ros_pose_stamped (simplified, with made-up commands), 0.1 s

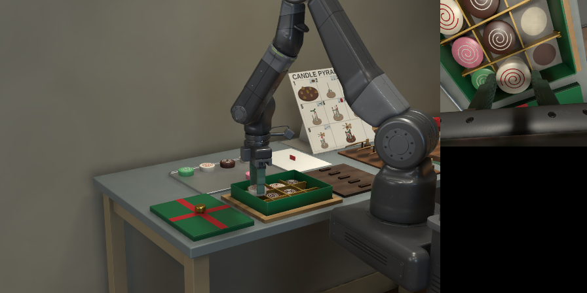R 451 169 62, 0 0 -100, -98 19 0, 50. Base. Camera -1036 982 685, 87 -41 -29, -43 -90 -1
pose: {position: {x: 0.4511, y: 0.1694, z: 0.0624}, orientation: {x: 0.636, y: -0.772, z: 0.000, w: 0.000}}
gripper: {position: 0.0498}
base: {forward: 0.0000, left: 0.0000, turn_left: 0.000}

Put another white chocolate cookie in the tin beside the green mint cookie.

pose: {position: {x: 0.4507, y: 0.1708, z: 0.0557}, orientation: {x: 0.636, y: -0.772, z: 0.000, w: 0.000}}
gripper: {position: 0.0477}
base: {forward: -0.0002, left: -0.0001, turn_left: 0.000}
